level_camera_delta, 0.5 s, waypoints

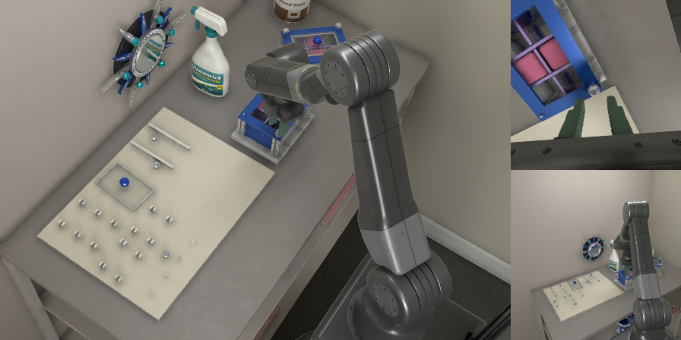R 155 1304 994, 0 100 0, 55 0 -84, 30. Base. Camera 1445, 6 83 55, 100 -8 0

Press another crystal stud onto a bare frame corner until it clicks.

R374486354500544500500 B500500500
